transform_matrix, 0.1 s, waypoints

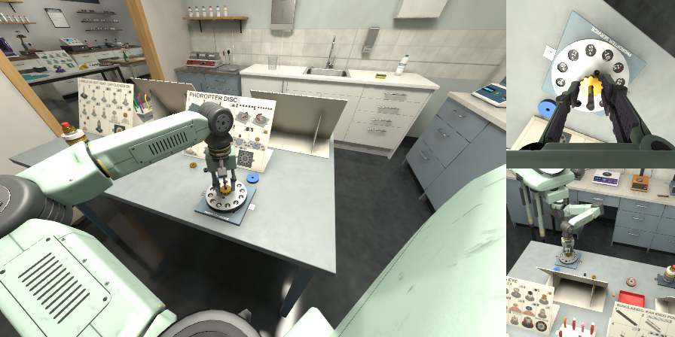R 611 -197 71, 1 0 -100, 40 92 0, 37. Base. Head -34 40. Camera 226 -48 492, 63 -43 -64, -56 -83 0
matrix: -0.915 0.403 0.005 0.611 0.403 0.915 0.000 -0.197 -0.005 0.002 -1.000 0.071; gripper: 0.037
base: 0.000 0.000 0.000
head: -0.600 0.700

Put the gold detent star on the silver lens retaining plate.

matrix: -0.912 0.410 0.005 0.611 0.410 0.912 0.000 -0.197 -0.005 0.002 -1.000 0.069; gripper: 0.049
head: -0.591 0.698
